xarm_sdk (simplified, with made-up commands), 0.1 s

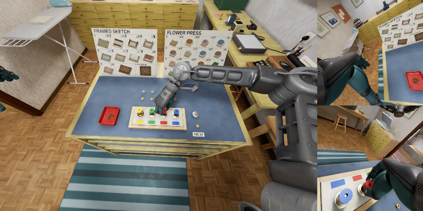R 461 -166 944, 0 -1 -100, -25 97 -1, 19, tips 16 29 124, 23 63 126, 6 62 125, -11 43 55. L 561 272 1213, 0 0 -100, -100 0 0, 96, tips 15 12 123, 21 -106 124, 4 -106 125, -13 -107 122. Base. Head -24 58. Camera 223 -28 1431, 49 -22 -85, -41 -91 0
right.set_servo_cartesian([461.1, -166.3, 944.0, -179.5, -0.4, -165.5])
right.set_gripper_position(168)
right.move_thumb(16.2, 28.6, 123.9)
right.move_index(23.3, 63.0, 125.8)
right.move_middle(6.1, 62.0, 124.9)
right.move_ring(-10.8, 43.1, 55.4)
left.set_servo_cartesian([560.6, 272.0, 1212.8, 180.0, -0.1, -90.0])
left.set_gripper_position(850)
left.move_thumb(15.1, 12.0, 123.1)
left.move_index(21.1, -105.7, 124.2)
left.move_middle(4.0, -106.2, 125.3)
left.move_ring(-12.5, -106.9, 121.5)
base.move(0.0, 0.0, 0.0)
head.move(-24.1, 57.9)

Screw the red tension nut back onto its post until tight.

right.set_servo_cartesian([460.7, -166.8, 943.0, -180.0, -0.1, -189.9])
right.set_gripper_position(34)
right.move_thumb(20.3, 49.5, 116.9)
right.move_index(21.7, 49.8, 121.5)
right.move_middle(5.6, 53.0, 121.1)
right.move_ring(-10.3, 42.8, 55.7)
left.set_servo_cartesian([560.4, 271.9, 1212.6, 180.0, -0.1, -90.0])
base.move(-0.1, 0.0, 0.0)
